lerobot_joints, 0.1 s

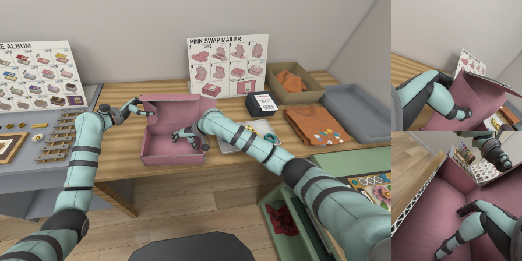R joints 47 27 -41 87 76 -70 2, 520 -28 792, 2 4 -100, 46 89 5, 81, tips 15 -11 103, 18 88 105, 3 89 105. L joints 37 13 3 80 97 -69 43, 598 80 944, -9 -98 -17, -100 9 3, 32, tips 12 -7 104, 18 -52 105, 4 -51 106. Torso joints 230. Base. Head -8 43. Camera 145 -10 1349, 62 -10 -78, -14 -99 2
{"right_j1.pos": 47.1, "right_j2.pos": 27.3, "right_j3.pos": -41.3, "right_j4.pos": 86.5, "right_j5.pos": 75.6, "right_j6.pos": -69.6, "right_j7.pos": 2.1, "right_grip.pos": 100, "right_thumb_x.pos": 14.6, "right_thumb_y.pos": -11.2, "right_thumb_z.pos": 102.6, "right_index_x.pos": 17.5, "right_index_y.pos": 87.7, "right_index_z.pos": 104.7, "right_middle_x.pos": 3.4, "right_middle_y.pos": 88.5, "right_middle_z.pos": 104.8, "left_j1.pos": 37.4, "left_j2.pos": 12.6, "left_j3.pos": 3.4, "left_j4.pos": 80.1, "left_j5.pos": 97.2, "left_j6.pos": -68.6, "left_j7.pos": 42.8, "left_grip.pos": 39, "left_thumb_x.pos": 11.9, "left_thumb_y.pos": -7.2, "left_thumb_z.pos": 104.3, "left_index_x.pos": 17.6, "left_index_y.pos": -52.2, "left_index_z.pos": 105.3, "left_middle_x.pos": 3.6, "left_middle_y.pos": -51.0, "left_middle_z.pos": 105.5, "t1.pos": 230.4, "forward.pos": 0.0, "left.pos": 0.0, "turn_left.pos": 0.0, "pan.pos": -8.0, "tilt.pos": 43.1}

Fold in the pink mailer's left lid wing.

{"right_j1.pos": 46.5, "right_j2.pos": 27.1, "right_j3.pos": -41.2, "right_j4.pos": 85.7, "right_j5.pos": 75.6, "right_j6.pos": -68.6, "right_j7.pos": 0.4, "right_grip.pos": 100, "right_thumb_x.pos": 12.8, "right_thumb_y.pos": -8.7, "right_thumb_z.pos": 104.0, "right_index_x.pos": 17.4, "right_index_y.pos": 87.6, "right_index_z.pos": 105.0, "right_middle_x.pos": 3.1, "right_middle_y.pos": 89.3, "right_middle_z.pos": 105.1, "left_j1.pos": 36.4, "left_j2.pos": 12.1, "left_j3.pos": 3.4, "left_j4.pos": 81.3, "left_j5.pos": 97.2, "left_j6.pos": -68.0, "left_j7.pos": 41.5, "left_grip.pos": 32, "left_thumb_x.pos": 13.2, "left_thumb_y.pos": -8.3, "left_thumb_z.pos": 104.6, "left_index_x.pos": 17.6, "left_index_y.pos": -47.2, "left_index_z.pos": 105.3, "left_middle_x.pos": 3.6, "left_middle_y.pos": -45.0, "left_middle_z.pos": 105.5, "t1.pos": 229.9, "forward.pos": 0.0, "left.pos": 0.1, "turn_left.pos": 0.0, "pan.pos": -8.0, "tilt.pos": 43.1}
